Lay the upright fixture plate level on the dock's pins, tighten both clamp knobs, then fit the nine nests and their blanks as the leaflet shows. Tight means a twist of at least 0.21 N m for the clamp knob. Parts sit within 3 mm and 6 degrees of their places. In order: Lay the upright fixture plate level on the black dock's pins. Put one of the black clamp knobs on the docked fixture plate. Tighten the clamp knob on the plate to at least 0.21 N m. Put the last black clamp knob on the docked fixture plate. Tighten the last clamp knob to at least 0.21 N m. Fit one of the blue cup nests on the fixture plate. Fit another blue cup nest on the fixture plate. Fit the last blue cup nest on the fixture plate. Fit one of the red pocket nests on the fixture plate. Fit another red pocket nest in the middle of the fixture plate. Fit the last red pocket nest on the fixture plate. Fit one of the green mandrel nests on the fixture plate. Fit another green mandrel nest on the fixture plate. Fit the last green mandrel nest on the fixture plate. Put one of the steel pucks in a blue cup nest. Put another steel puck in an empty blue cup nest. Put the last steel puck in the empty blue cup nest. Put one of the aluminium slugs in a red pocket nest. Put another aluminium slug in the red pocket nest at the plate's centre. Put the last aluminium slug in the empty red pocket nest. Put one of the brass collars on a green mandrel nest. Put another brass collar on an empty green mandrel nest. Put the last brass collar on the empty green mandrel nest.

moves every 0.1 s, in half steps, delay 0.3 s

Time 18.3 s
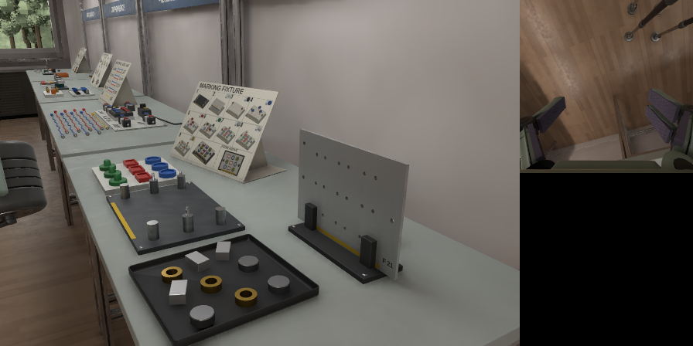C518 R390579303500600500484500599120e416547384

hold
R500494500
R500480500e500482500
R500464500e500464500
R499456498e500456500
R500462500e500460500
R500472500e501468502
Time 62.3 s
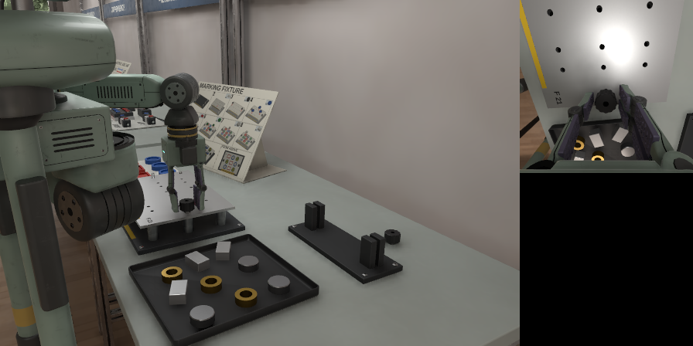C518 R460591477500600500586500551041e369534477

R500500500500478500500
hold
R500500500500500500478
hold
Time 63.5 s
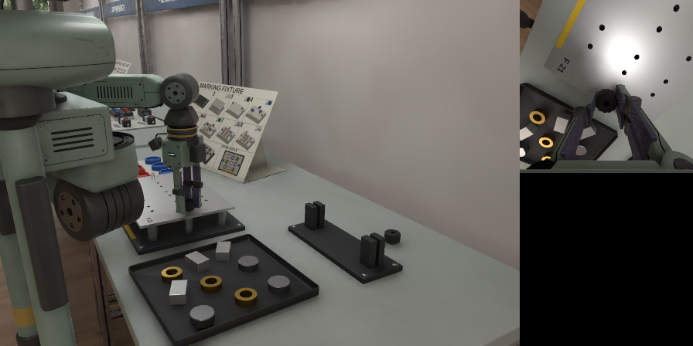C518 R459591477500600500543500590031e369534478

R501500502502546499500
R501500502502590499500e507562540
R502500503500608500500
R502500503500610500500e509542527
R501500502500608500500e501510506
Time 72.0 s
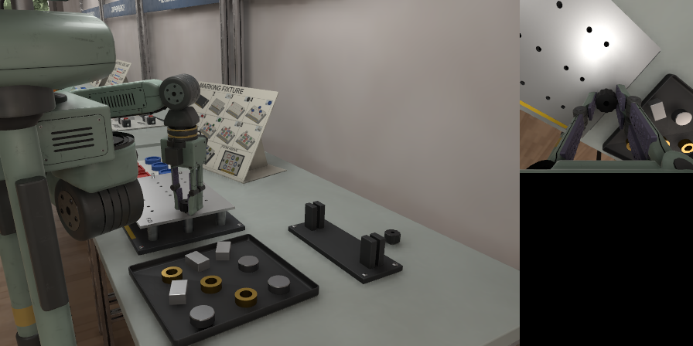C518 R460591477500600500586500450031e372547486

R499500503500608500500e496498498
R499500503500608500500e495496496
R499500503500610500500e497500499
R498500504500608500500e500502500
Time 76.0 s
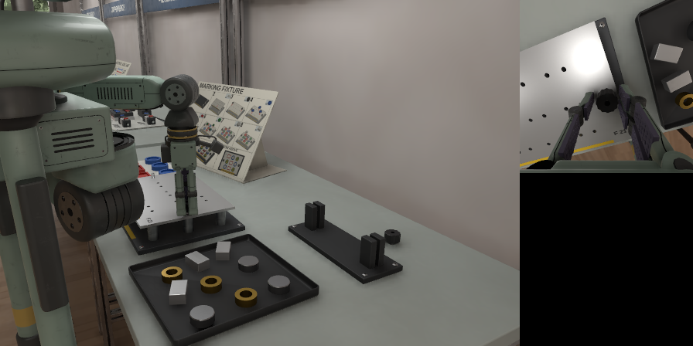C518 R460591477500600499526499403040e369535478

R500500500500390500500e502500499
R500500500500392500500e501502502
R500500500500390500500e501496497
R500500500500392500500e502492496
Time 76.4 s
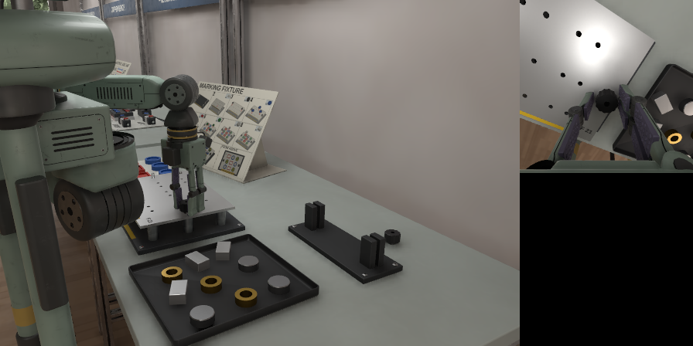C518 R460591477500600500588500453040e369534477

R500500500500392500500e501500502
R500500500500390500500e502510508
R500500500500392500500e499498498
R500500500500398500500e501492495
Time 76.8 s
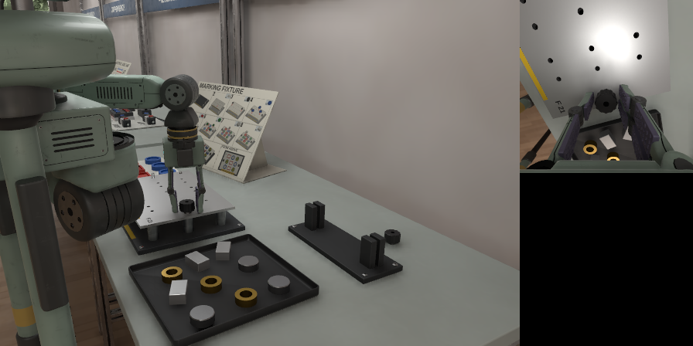C518 R460591477500600500591500542040e369534477

R500500500500436500500
R500500500
hold
R500500500500500500478
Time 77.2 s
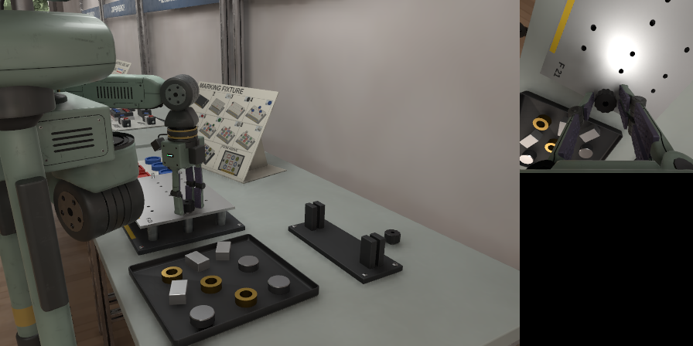C518 R460591477500600500544500590040e369533477

hold
hold
hold
hold
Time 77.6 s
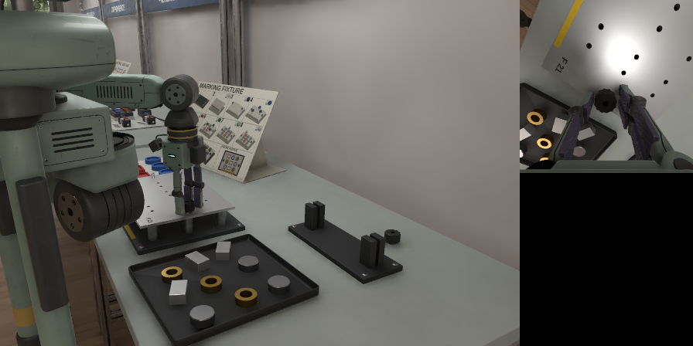C518 R460591477500600500542500591036e369533476

hold
hold
hold
hold
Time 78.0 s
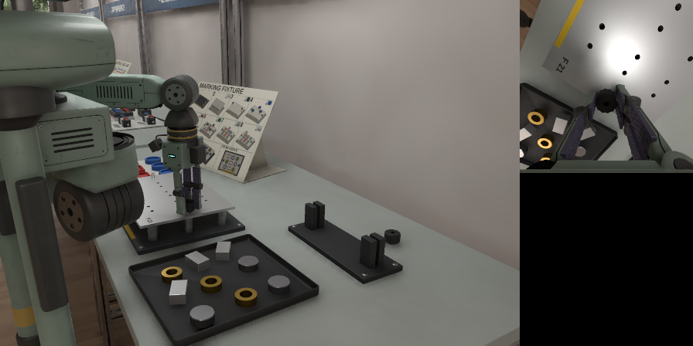C518 R460591477500600500542500591030e369533476

hold
R501500502500544500500e502534524
R501500502500586500500
R501500502500604500500
R501500502500604500500
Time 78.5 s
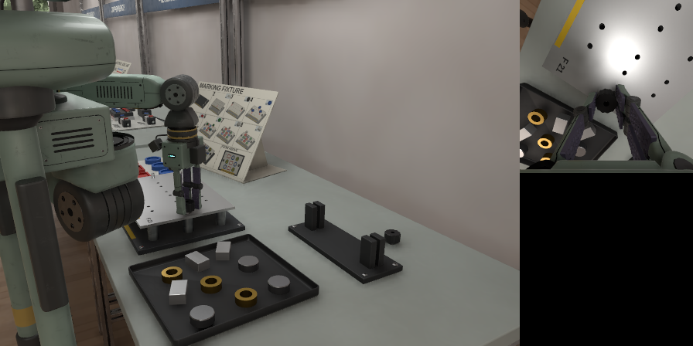C518 R460591477500600500545500589029e369535478

R501500502500606500500e506536522
R501500502500606500500e501502502
R499500503500606500500e500502500
R499500503500604500500e499508503
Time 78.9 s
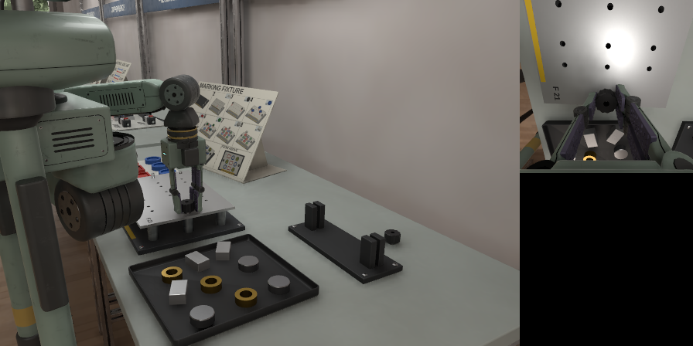C518 R460591477500600500594500534029e371547485

R498500501500602500500e499500498
R498500501500606500500e499492494
R498500501500606500500e500504500
R498500501500602500500e501506502
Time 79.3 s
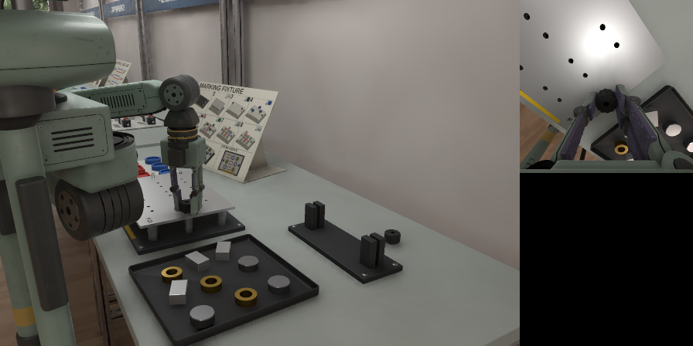C518 R460592477500600500591500458029e371547485

R499500503500604500500e499498498
R499500503500604500500e499498498
R498500504500606500500e499500498
R498500504500602500500e500494496
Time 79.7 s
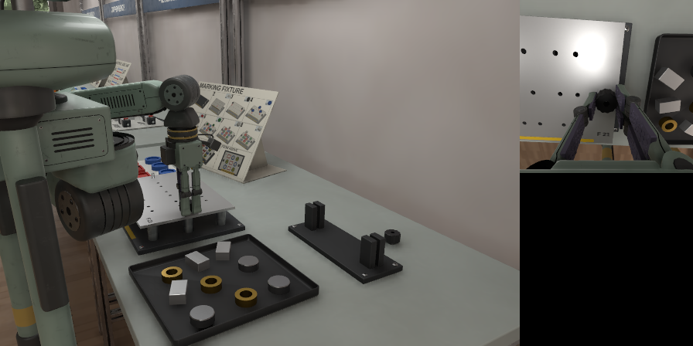C518 R460592477500600500544500410029e371547486

R498500504500604500500e503502501
R498500504500604500500e501506502
R498500504500604500500e499500498
R498500504501604502500e498492497
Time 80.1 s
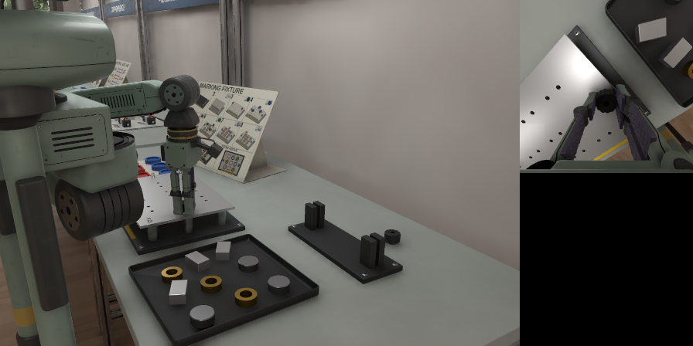C518 R460592476500600499459500409029e371547485

R498500504503604501500e501502502
R499500505502604499500e500504500
R499500505500602500500e501494497
R500500504502604499500e501496497
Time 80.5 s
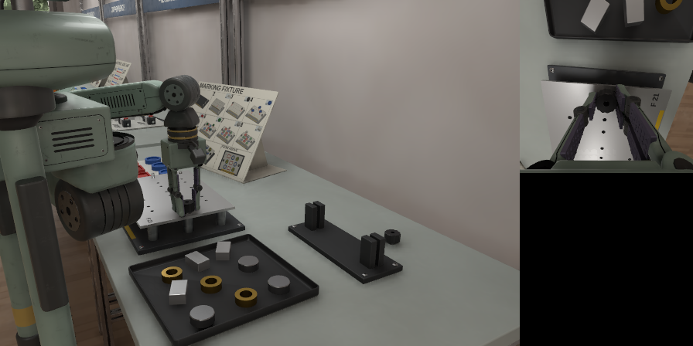C518 R460592476500600499411500454029e371547485

R500500504502604499500e502498499
R500500504502606499500e500502500
R500500504502604499500e501514506
R500500504502594499515
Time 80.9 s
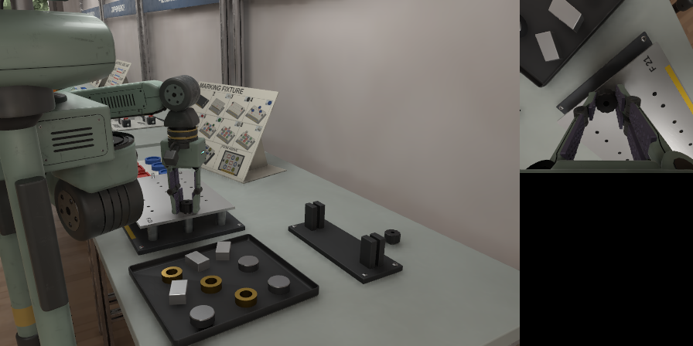C518 R460592476500600499404500529029e371547486

R500500504502562499511e506530515
hold
hold
R499500498500494500500
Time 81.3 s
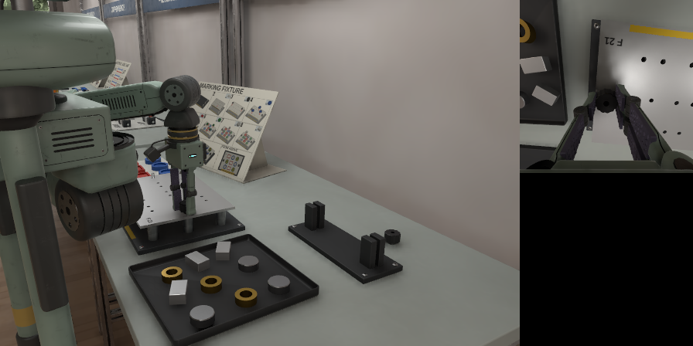C518 R460592476499600499450500587030e373551488

R500500500500460500500
R500500500500424500500
R500500500500408500500e487440466
R500500500500406500500
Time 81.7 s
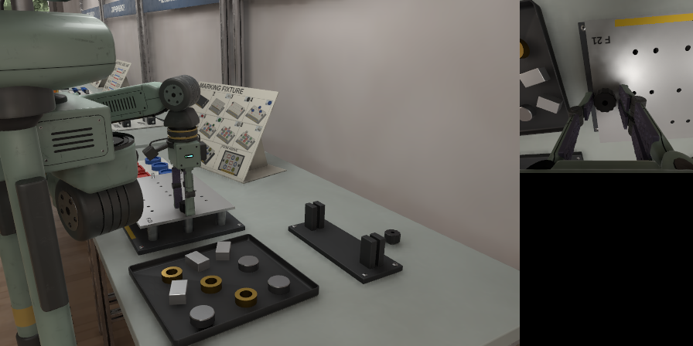C518 R460592477500600500455500589041e372550487

R500500500500406500500e490438459
R500500500502406499500e493462472
R500498500501406497500e497482483
R500500500499406498500e497496495
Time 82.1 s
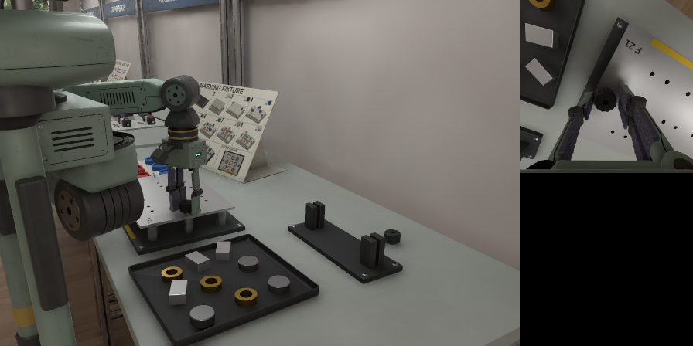C518 R460592477499600500413499549041e370540482

R500500500500406500500e498506504
R500500500500404500500e499500498
R500500500500406500500e497500499
R500500500500412500500e498502501
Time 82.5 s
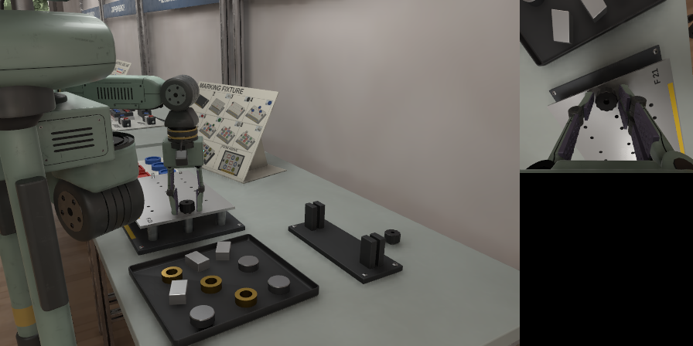C518 R460592477500600500404500473041e369535478

R500500500500446500500
R500500500500478500500
hold
R500500500500500500478
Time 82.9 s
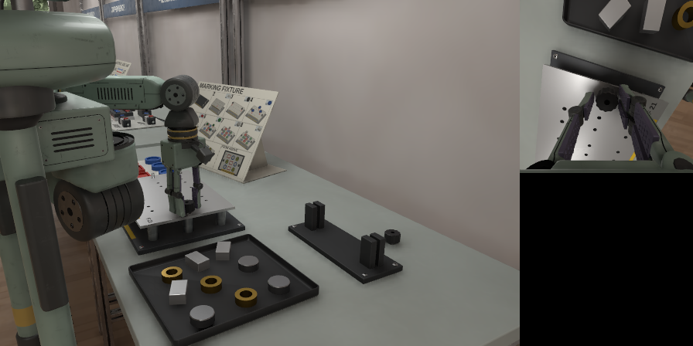C518 R460592477500600500441500420041e369534478

hold
hold
hold
hold
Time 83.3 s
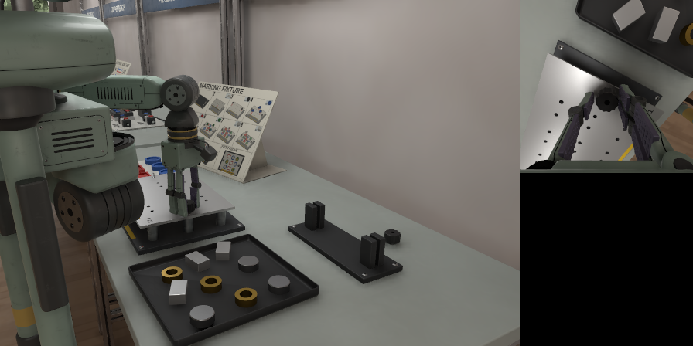C518 R460592477500600500444500417037e369534477

hold
hold
hold
hold
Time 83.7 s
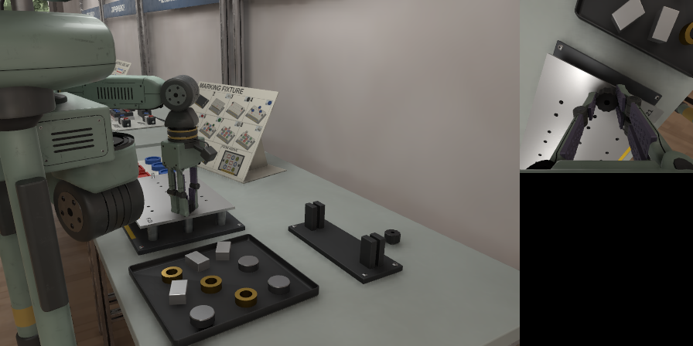C518 R460592477500600500444500417030e369534477

hold
R500500500500518500500
R500500500500534500500
R500500500500542500500
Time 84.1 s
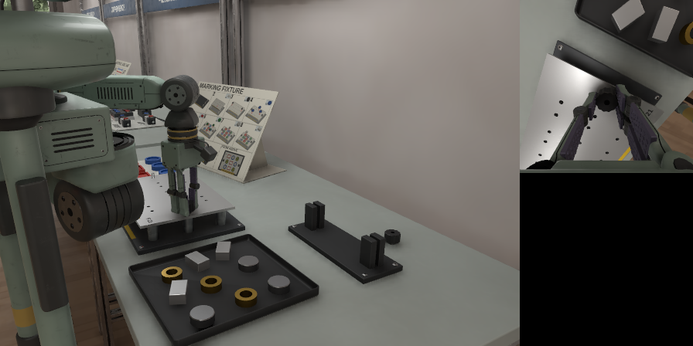C518 R460592477500600500444500417030e369534477

R500500500500540500500
R500500500500530500500
R500500500500494500500
hold
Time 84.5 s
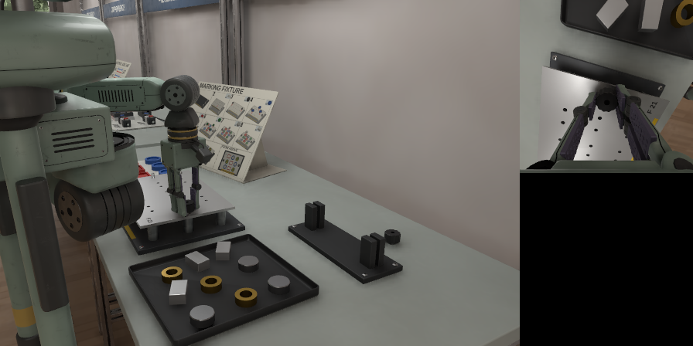C518 R460592477500600500426500433030e370538480

hold
hold
hold
R500500500500516500500
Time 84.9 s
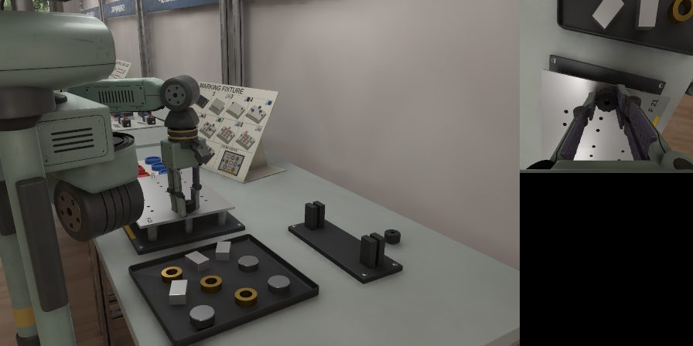C518 R460592477500600500425500434030e370539481

R500500500500530500500
R500500500500526500500
hold
hold
R498500501500502500514
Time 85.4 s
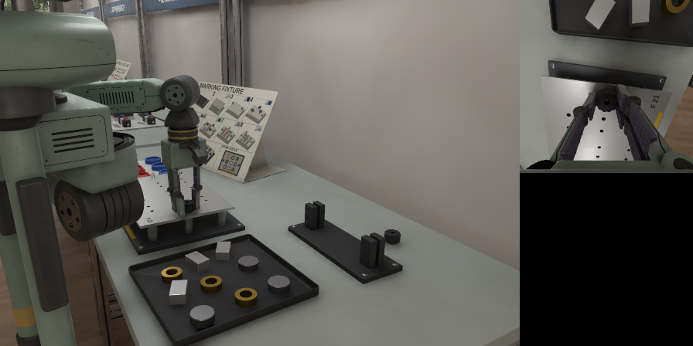C518 R460592477500600500418500443030e370541482

R498500501500502500513
hold
hold
hold
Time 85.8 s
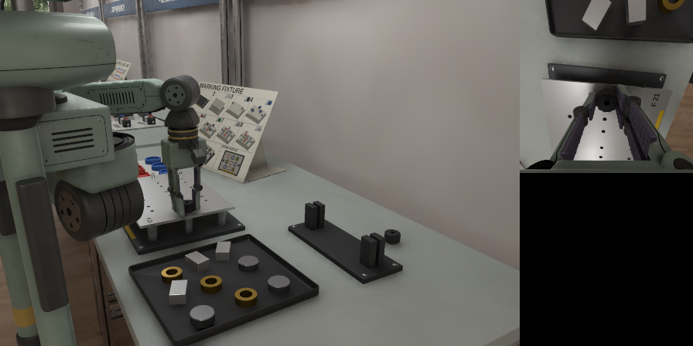C518 R460592477500600500417500445032e370542483

hold
R500496500
R500476500
R506454499
R537446497
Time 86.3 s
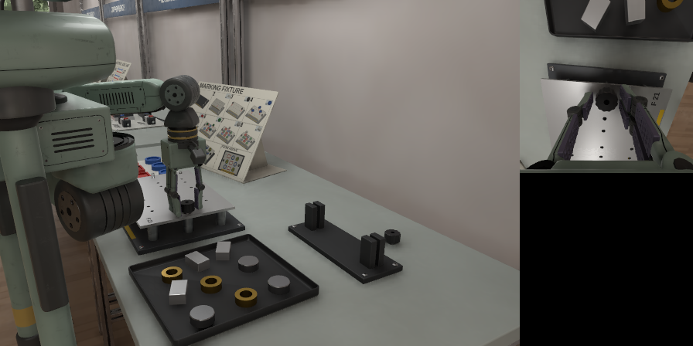C518 R460592477500600500416500445043e370542483

R572452493500500500503e573436534
R597472492e599450555
R606492491e617482570
R612500490e630506577
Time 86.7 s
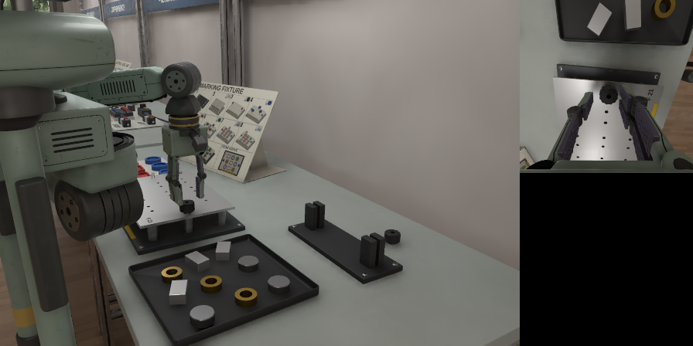C518 R463583477500600500416500445043e374537484

R614502489e627500558
R612500490e626504545
R612500490e625510536
R611502488e619504521
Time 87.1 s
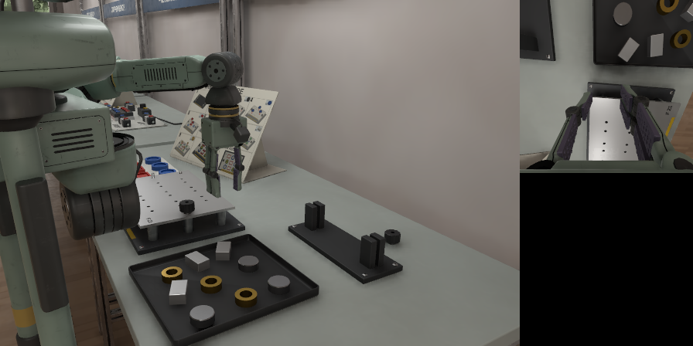C518 R485580475499600500416499445046e399531498

R611502488501498497500e613498508
R612500490e618518508
R611502491e614522501
R611504491e606510487
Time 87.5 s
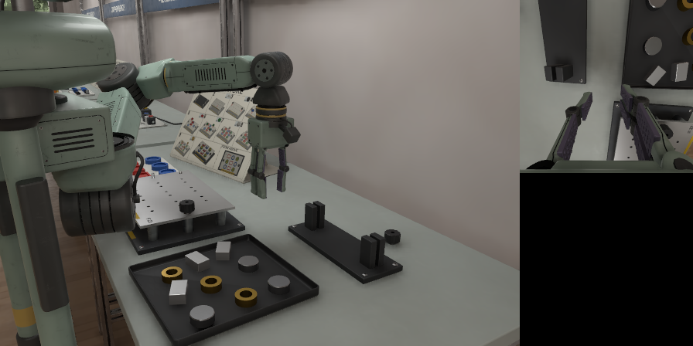C518 R509580472499600499416499445046e426531505

R612502490
R612500490
R614502489
R615502491
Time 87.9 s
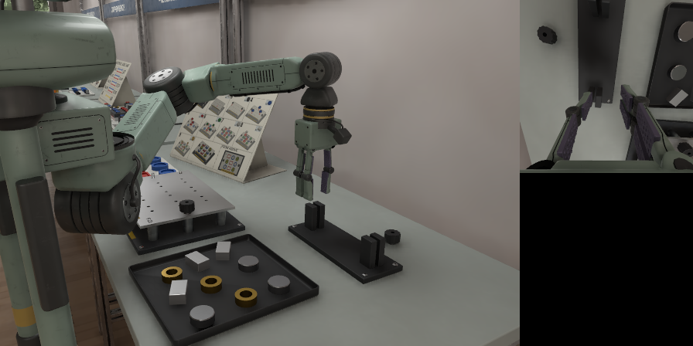C518 R533580470499600499417499445046e451534504

R609508492
R591534493
R571560495
R539560500
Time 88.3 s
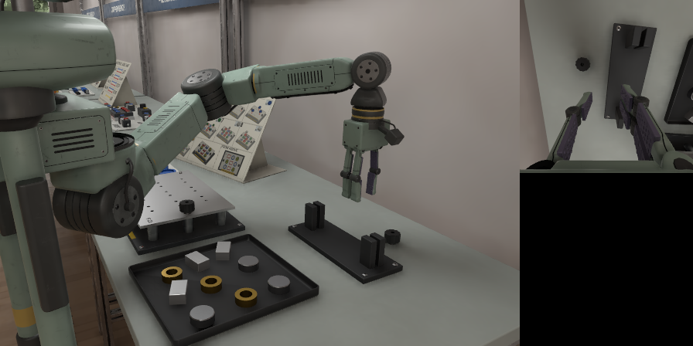C518 R560580467499600499417499445046e479535493

R513546502501498497500
R499524503
hold
R500502500
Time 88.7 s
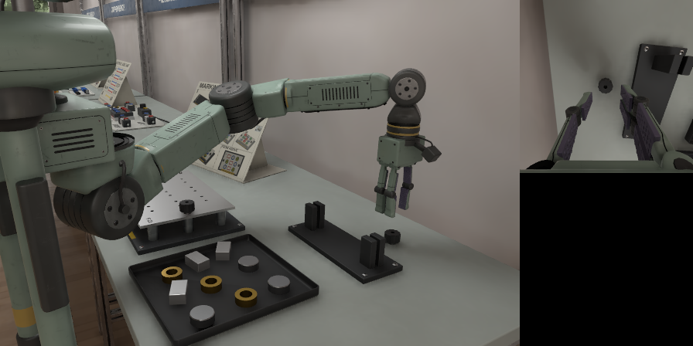C518 R573589466499600500417499445046e487540489

hold
R500504500
R500518500500494500500
R500534500500488500500
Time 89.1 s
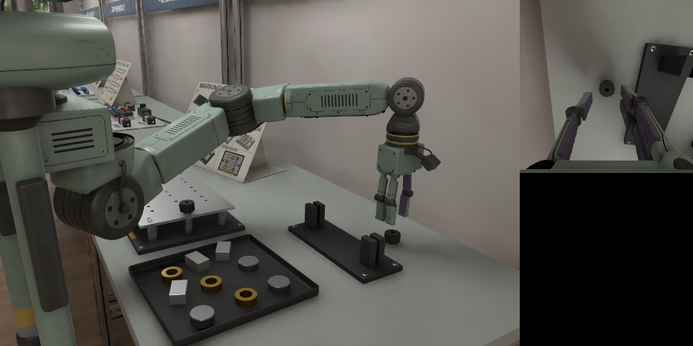C518 R573592466500600500417500444046e486542490

R500544500500488500500
R500544500500492500500
R499538498
R500528500
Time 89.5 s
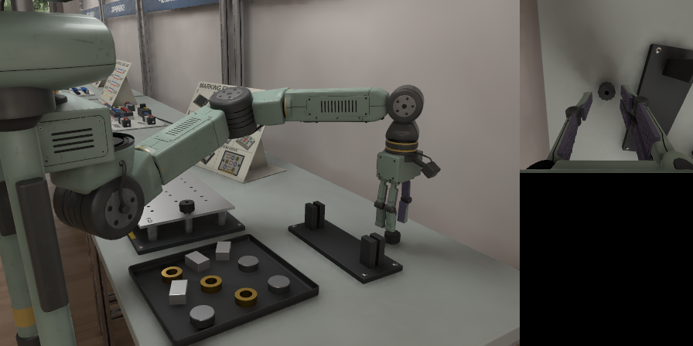C518 R573597466500600500420500440046e486543491

R500516500
hold
R500500500
R500498500500500500474
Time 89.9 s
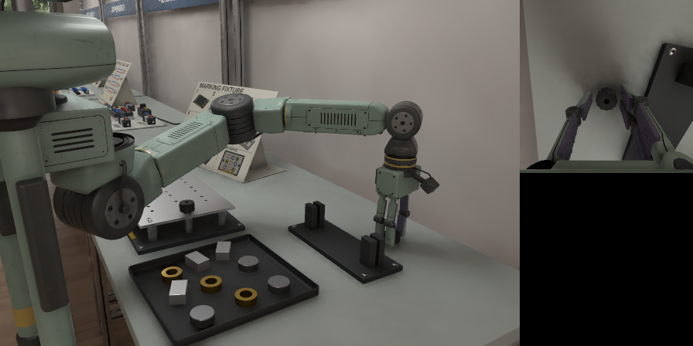C518 R573605466500600500422500438046e486547492

hold
R500500500
hold
hold
hold
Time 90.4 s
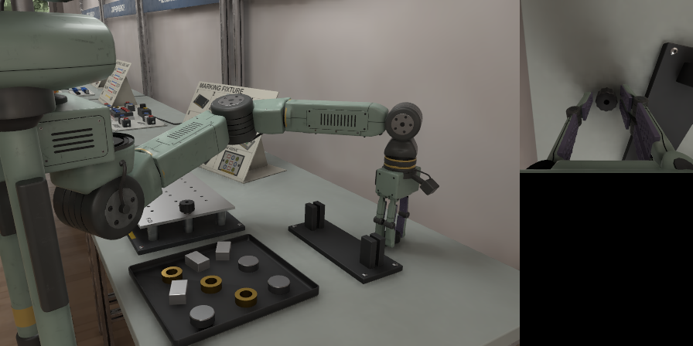C518 R573605466500600500422500438042e486547492

hold
hold
hold
hold
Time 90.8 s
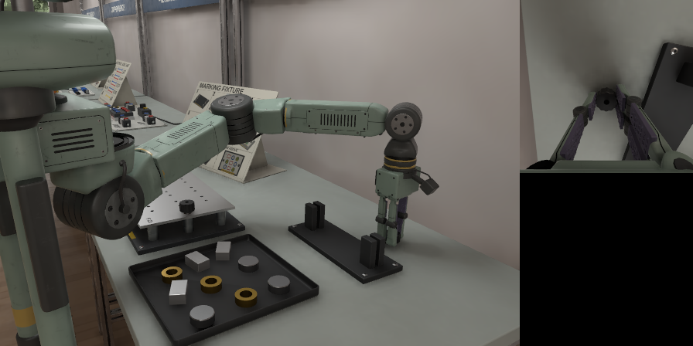C518 R573605466500600500422500438030e486547492

R500480500
R500454500
R498426501
R495410503500498500500
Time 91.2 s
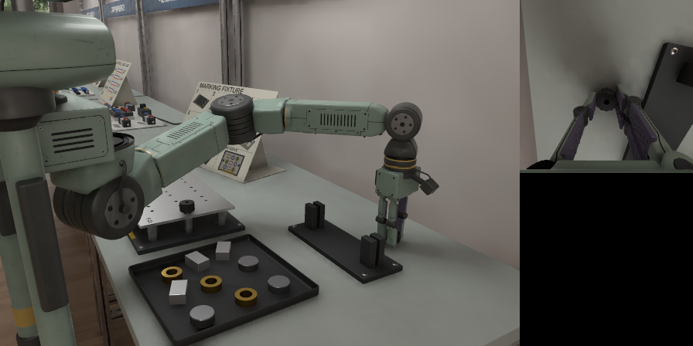C518 R572605466500600500422500438030e486546492

R478410513500488500500
R455428526501480502500
R437454539500472500500
R427482545500466500500
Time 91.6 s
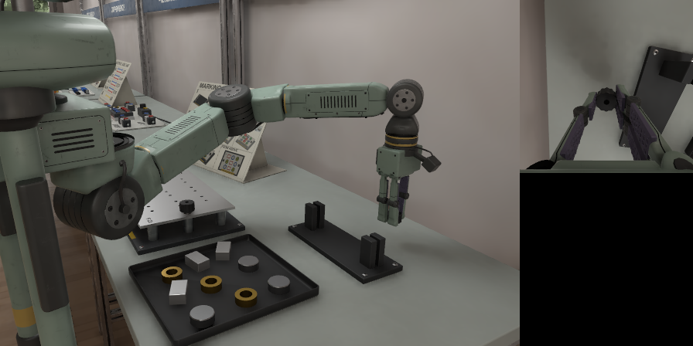C518 R572591466500600500422500437030e486540490

R422498548498464501500
R423500547499464503500
R423500547499464503500
R422500545498464501500
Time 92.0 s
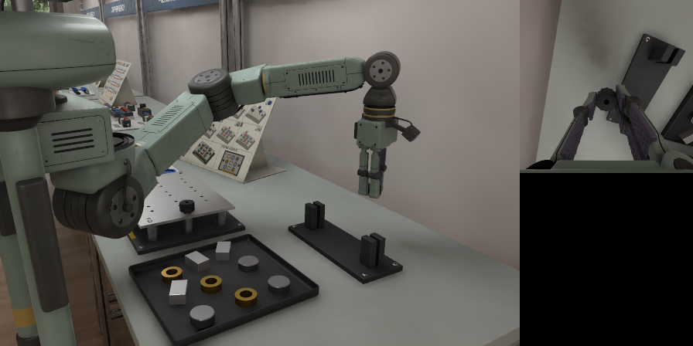C518 R560580474501600501436501423030e473534496

R423502547500464500500
R422502548501464502500e425520525
R423500547499466503500e428526523
R423500547498466501500
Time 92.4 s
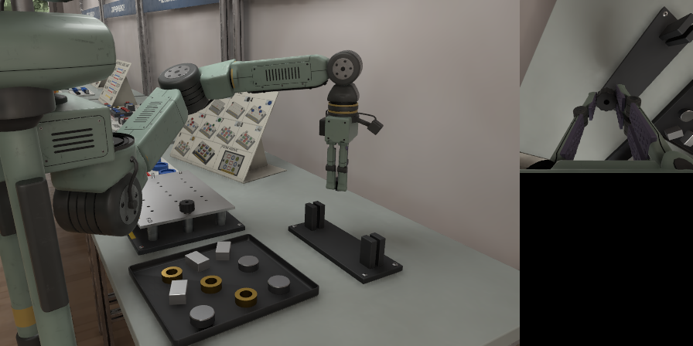C518 R541580485501600500462500407030e450531503

R421500546498464501500
R423500547500464500500
R428500544501466502500
R437500539499472503500
